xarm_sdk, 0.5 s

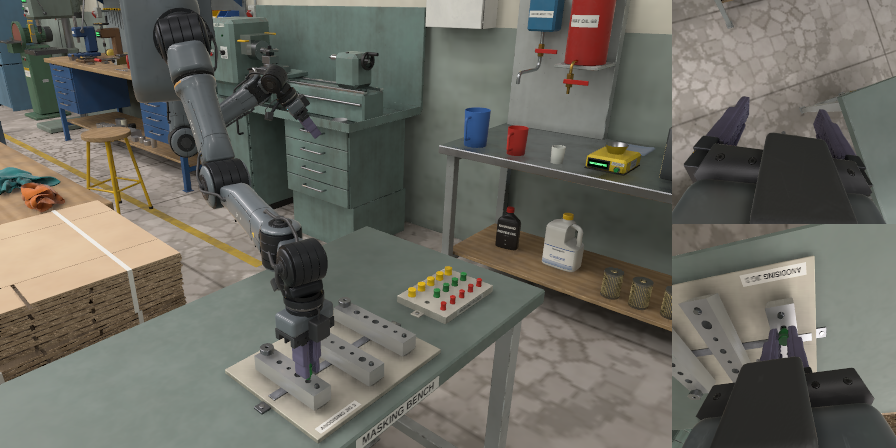R 175 -788 901, 0 0 -100, -87 -50 0, 14. L 430 202 1084, 57 0 -83, 0 -100 0, 94. Base. Camera 11 -1596 1526, 24 89 -39, 96 -27 -2
right.set_servo_cartesian([175.0, -787.8, 901.1, -179.9, -0.2, -60.1])
right.set_gripper_position(124)
left.set_servo_cartesian([429.8, 201.8, 1084.4, -179.9, -34.4, 0.2])
left.set_gripper_position(850)
base.move(0.0, 0.0, 0.0)

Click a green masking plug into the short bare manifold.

right.set_servo_cartesian([176.3, -787.0, 898.5, -180.0, -0.2, -60.1])
right.set_gripper_position(0)
left.set_servo_cartesian([429.7, 202.1, 1084.5, -179.9, -34.4, 0.2])
